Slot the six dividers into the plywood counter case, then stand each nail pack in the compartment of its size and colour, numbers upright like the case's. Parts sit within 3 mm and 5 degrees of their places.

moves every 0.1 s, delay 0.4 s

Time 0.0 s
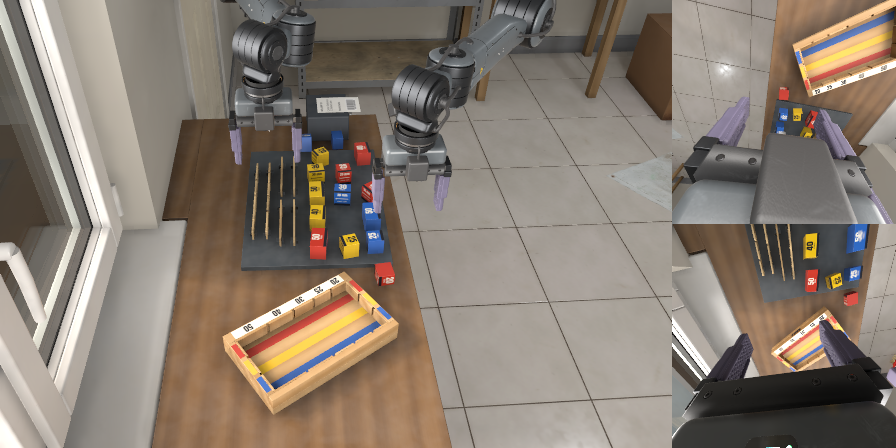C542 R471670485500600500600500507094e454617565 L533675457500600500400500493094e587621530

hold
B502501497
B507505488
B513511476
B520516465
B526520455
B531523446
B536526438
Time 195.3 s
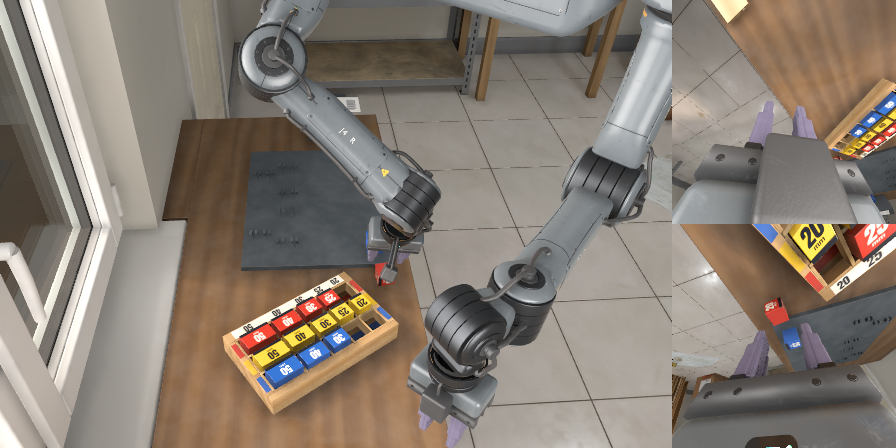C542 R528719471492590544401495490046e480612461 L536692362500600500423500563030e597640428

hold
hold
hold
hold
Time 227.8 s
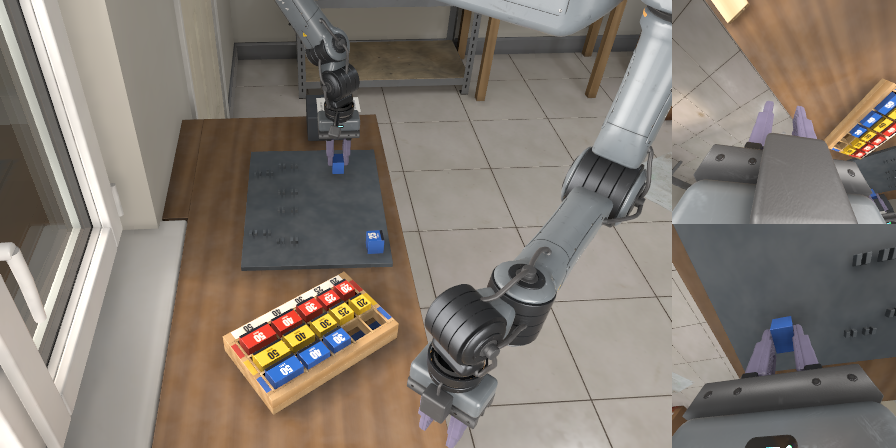C542 R505729563500600500400500493027e460598567 L536692362500600500423500563030e597640428

hold
hold
R500500500
hold
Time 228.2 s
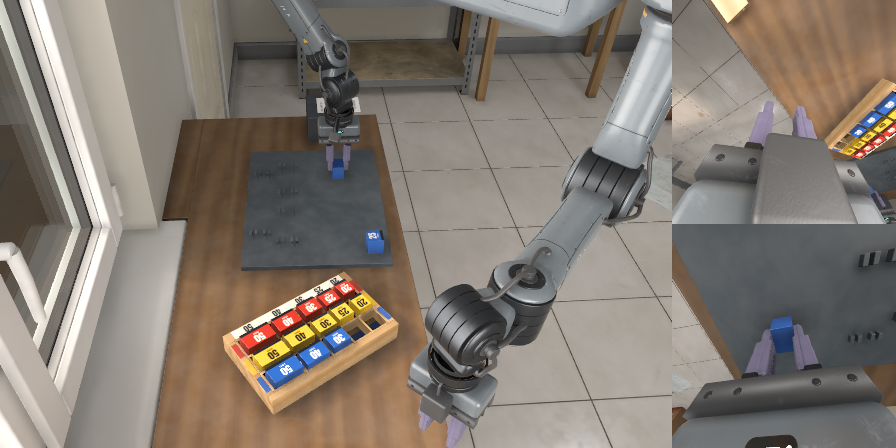C542 R505732563500600500400500493027e461599567 L537692362500600500423500563030e597640428

hold
hold
R500496500
R500492500
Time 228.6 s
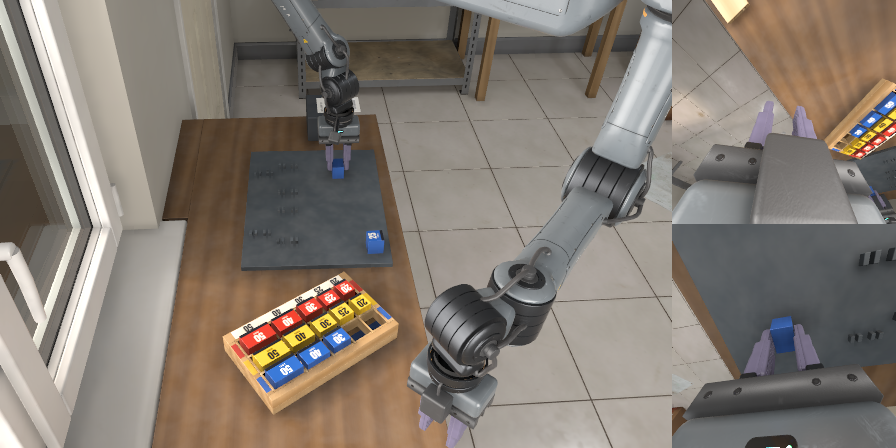C542 R505732563500600500400500493039e461599567 L537692362500600500423500563030e597640428

R500484500
R500479500
R500483500
R500491500
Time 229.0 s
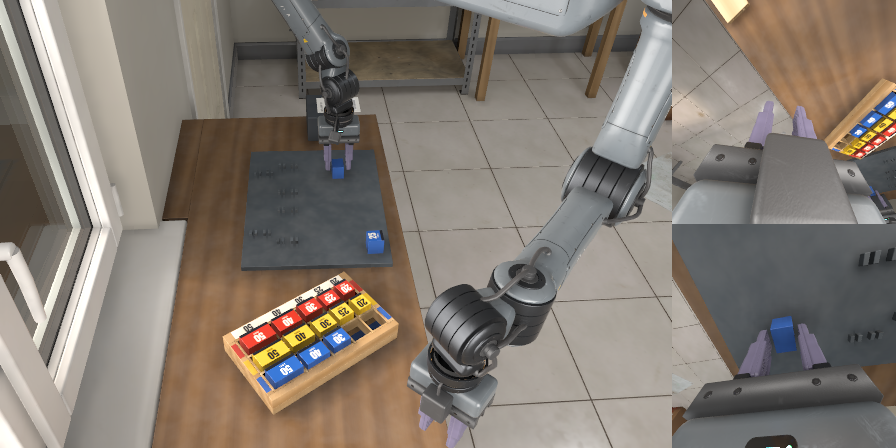C542 R505731563500600500400500493039e460598567 L537692362500600500423500563030e597640428

R500496500
hold
hold
hold
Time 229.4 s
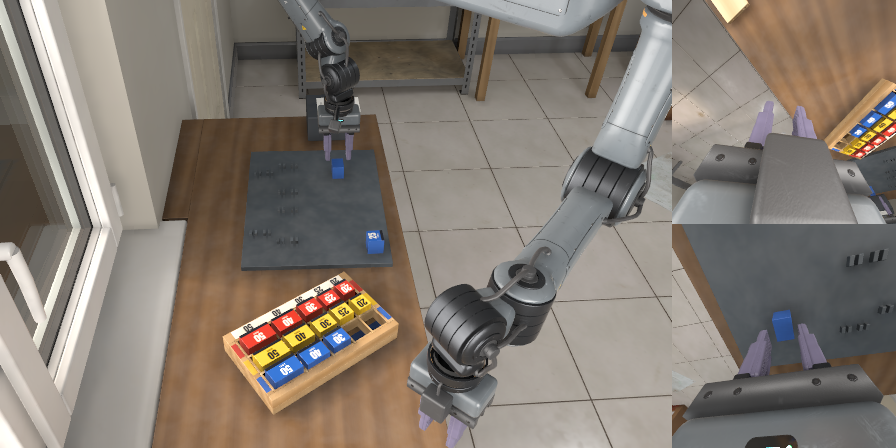C542 R505723563500600500400500493039e458592569 L536692362500600500423500563030e597640428

R500494500
R500487500500501500500
R500487501499504500500
R500491501498510499500
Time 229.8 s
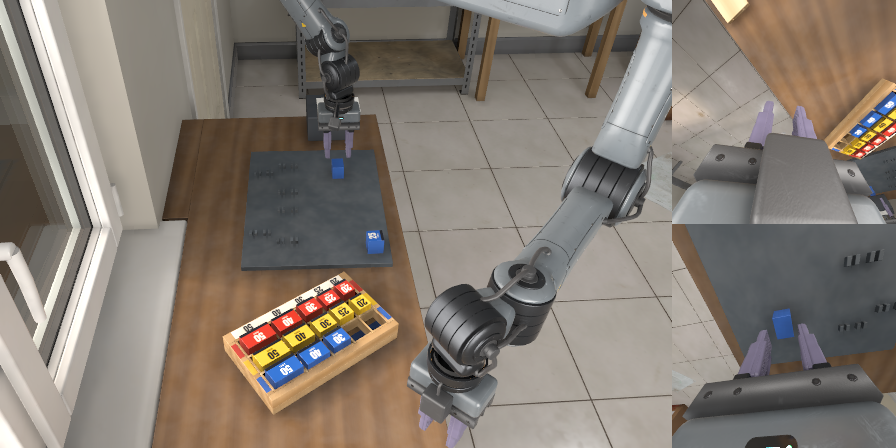C542 R505723563500600500400500493039e458592569 L537692362500600500423500563030e597640428

R501496501496520499500
R500499502495528499500
R500500502494533497500
R499500502493536496500
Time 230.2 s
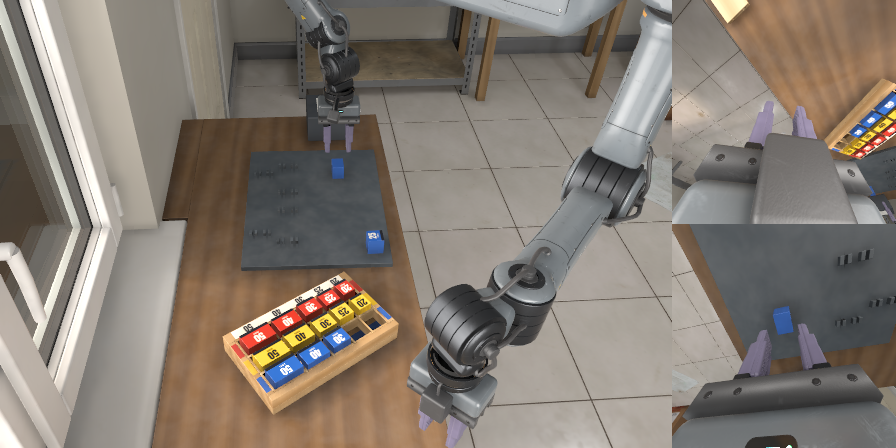C542 R505718563500600499400500501039e457588570 L537692362500600500423500563030e597640428

R499500502493537496500
R500500502493537495500
R500500502493536493500
R500499502494536492500
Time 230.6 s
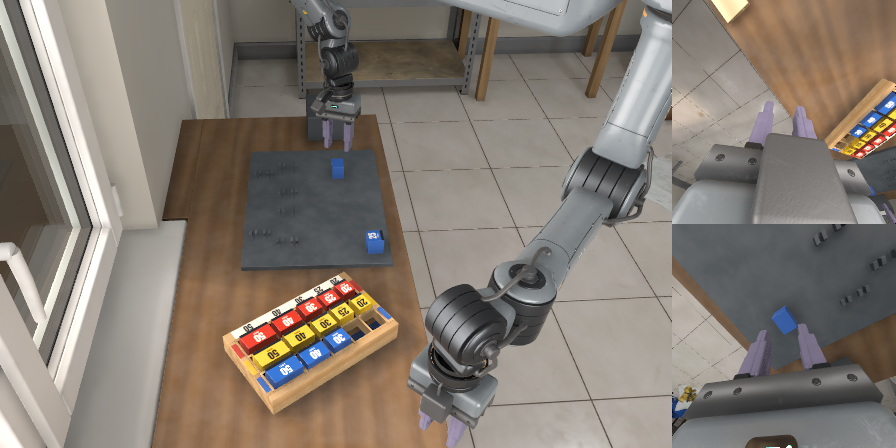C542 R505718564501599489412506548039e458587572 L536692362500600500423500563030e597640428

R500499502494536492500
R501500502493536491500
R500500502493536489500
R499499503494535488500
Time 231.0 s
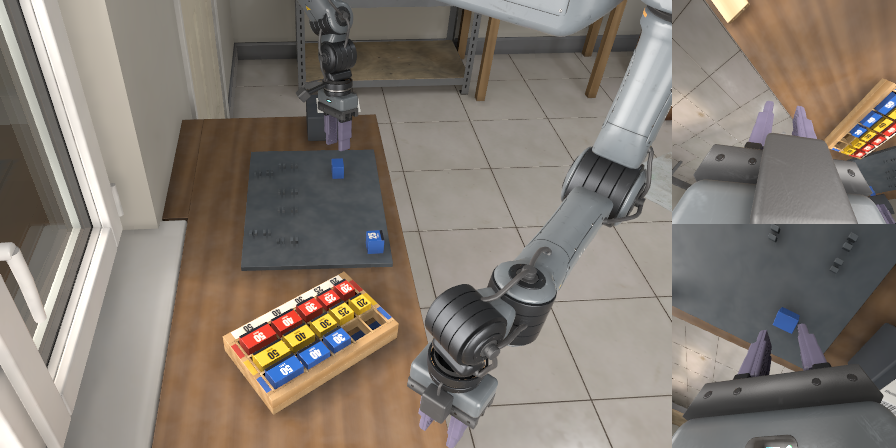C542 R504717565502598478452520585039e461588574 L536692362500600500423500563030e597640428

R499499503494534488500
R501499503494534487500
R500500502494534485500
R499500502494534484500e507506502
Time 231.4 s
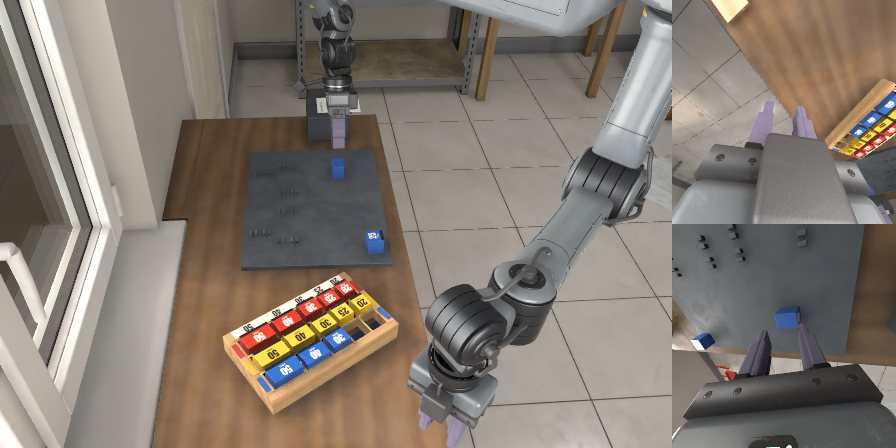C542 R504717566503594467507532594039e464589576 L537692362500600500423500563030e597640428

R499499502494534484500
R501499502494533483500
R501499503495532482500
R500500502495531481500
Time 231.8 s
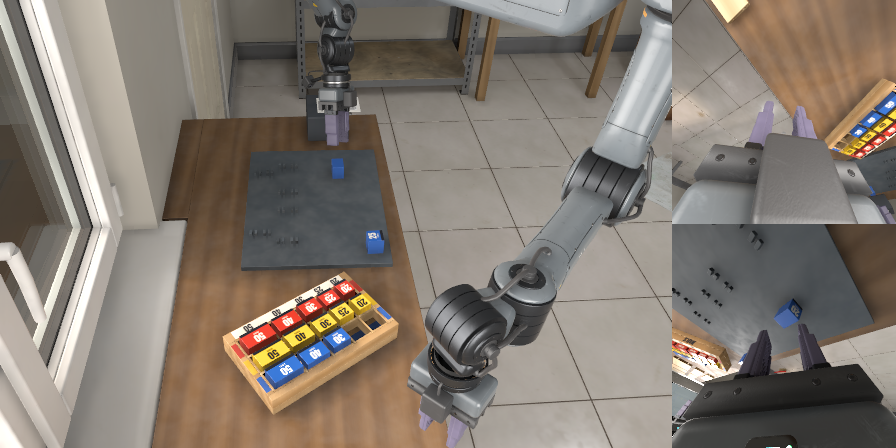C542 R504717567503590457560532573039e467591578 L537692362500600500423500563030e597640428

R499504502495528482500
R500509502495524485500
R500516501497516490500
R500520501499508495500
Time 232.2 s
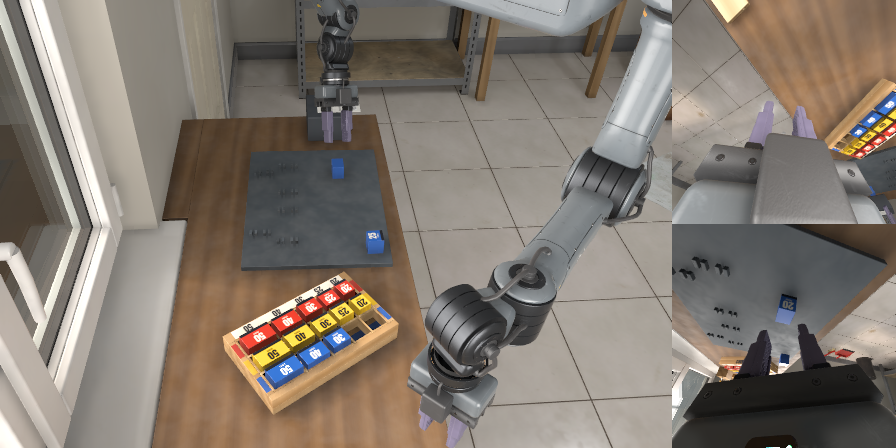C542 R504717568504585448593515532039e472593580 L536692362500600500423500563030e597640428

R499515500
R500507500
hold
hold
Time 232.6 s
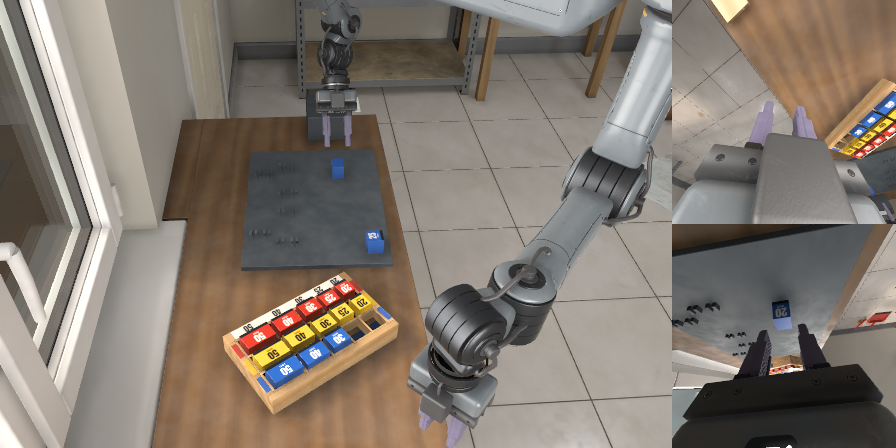C542 R504723569504582442600500507039e480599581 L537692362500600500423500563030e597640428

hold
hold
hold
R500502498500501500500
R500506495500502500500
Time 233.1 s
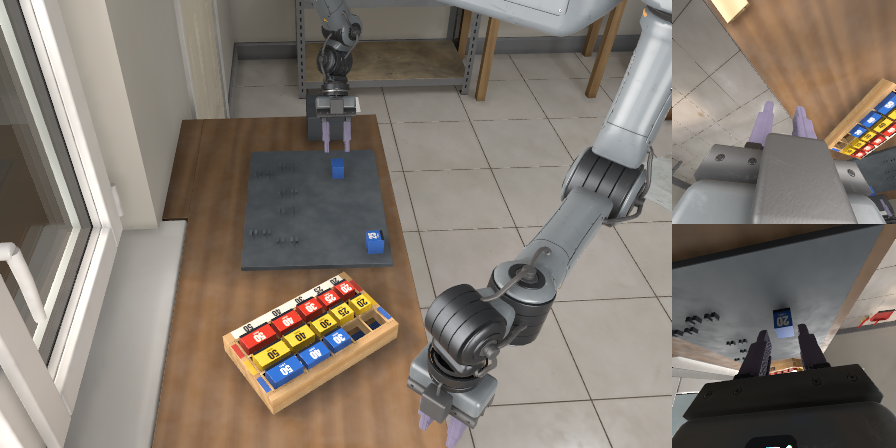C542 R504725569504582443600500507039e481601581 L537692362500600500423500563030e597640428

R501511491
R501515489
R501516489
R500514490500500500497
R500509494
hold
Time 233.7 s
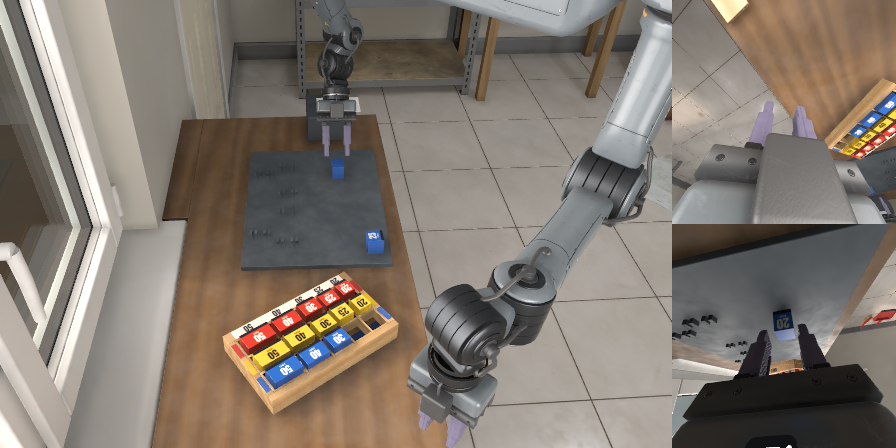C542 R504728566502582443600500505039e483604580 L537692362500600500423500563030e597640428

R500501500
hold
R500500499500500500497
hold
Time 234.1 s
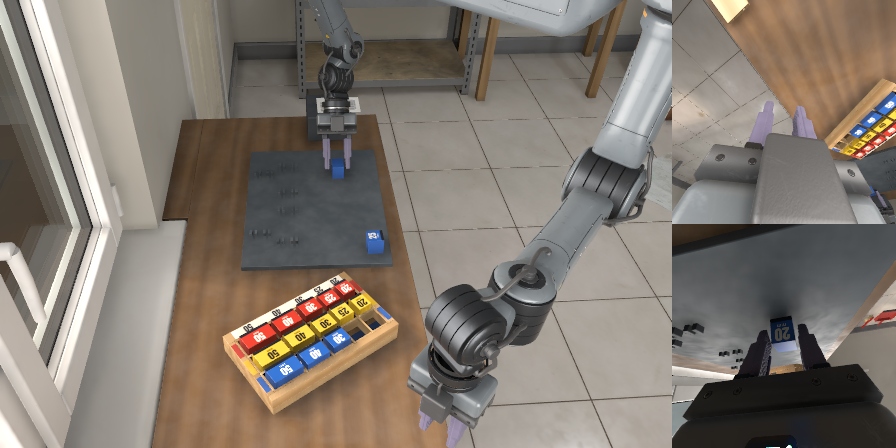C542 R505733562503582442600500505039e485607578 L537692362500600500423500563030e597640428

R500500500500500500497
R500500501
R500500500500500500497
hold
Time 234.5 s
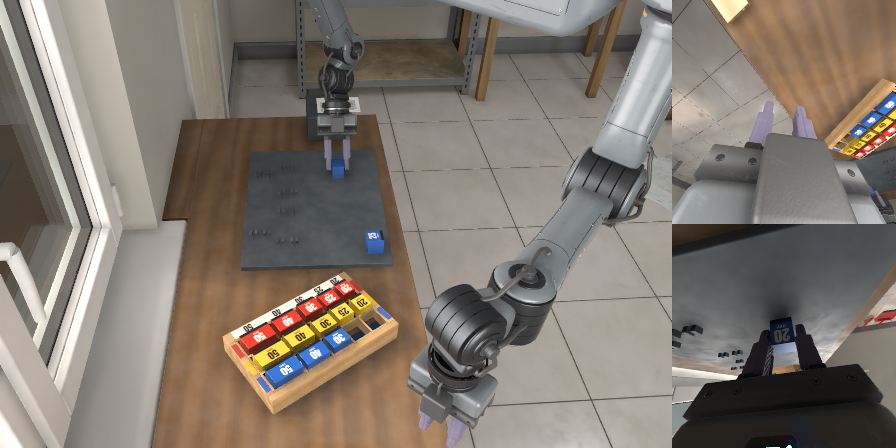C542 R505733562503582443600500505033e485607578 L537692362500600500423500563030e597640428

R500500500500500500497
hold
R500499500
R500493500
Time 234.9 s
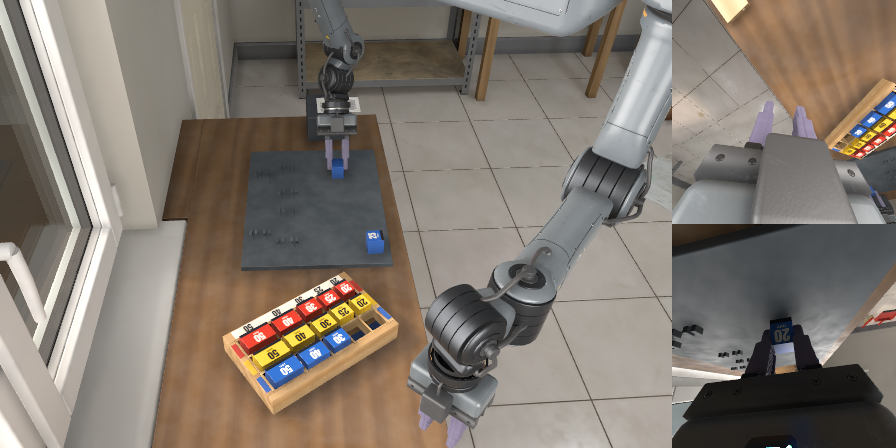C542 R505733562503582443600500505028e485607578 L537692362500600500423500563030e597640428

R500485500
R500472501
R500462501502501498500e469471503
R500468500506503493500e464468498
R498481498511506488500
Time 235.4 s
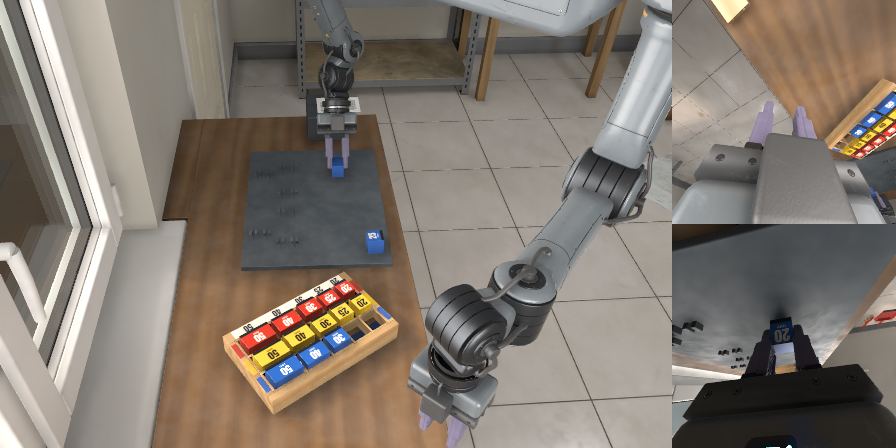C542 R505730562503582443600500505027e483604579 L537692362500600500423500563030e597640428

R500493497518510482500
R502499498524513478500
R501501497528515477500
R502500498530515477500
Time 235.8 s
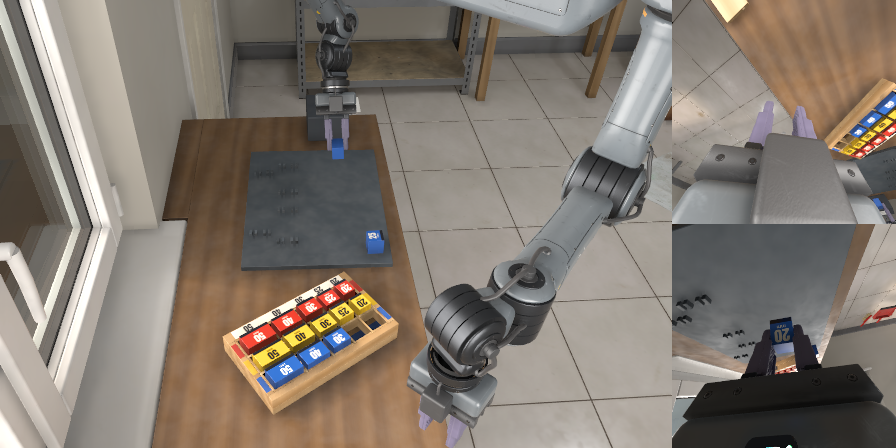C542 R504717562508587451600490499027e468591579 L536692362500600500423500563030e597640428

R501499498531515479500
R501499499533515481500
R500499499535515484500
R499498498536514486500
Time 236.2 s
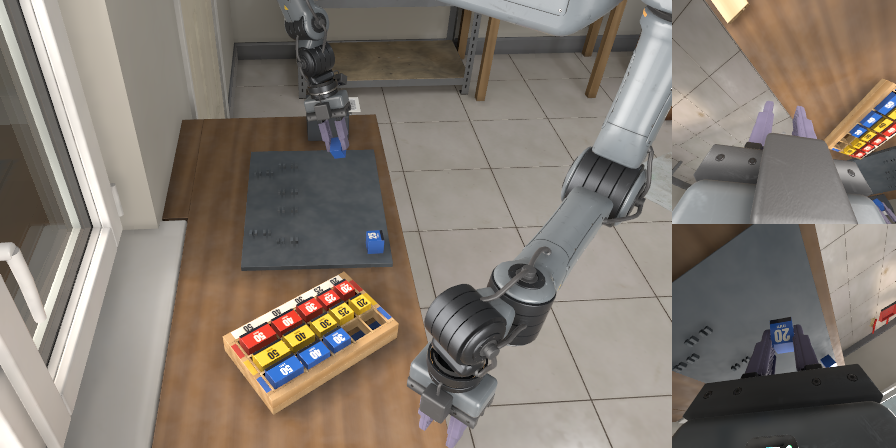C542 R505717561532593484588465468027e456581573 L536692362500600500423500563030e597640428

R499500497537513487500
R499505496536511489500
R500517496530508492500
R501527496522505495500
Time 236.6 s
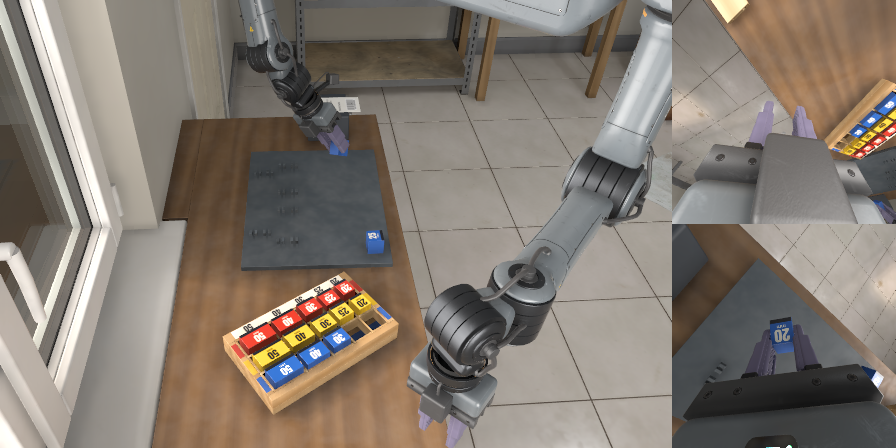C542 R505716561554582520568471433027e454588567 L537692362500600500423500563030e597640428

R502526497512503497500
R501520498505501499500
R499511501
hold
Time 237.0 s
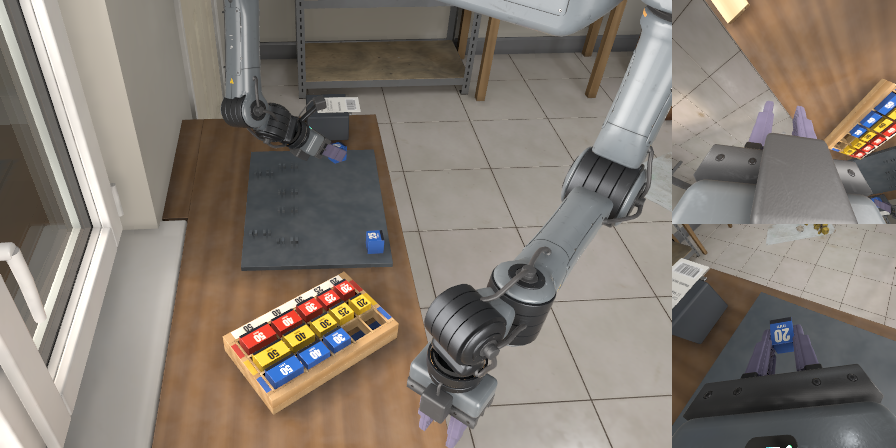C542 R505723560567560544556497417027e459611551 L537692362500600500423500563030e597640428

R500501500
hold
hold
hold
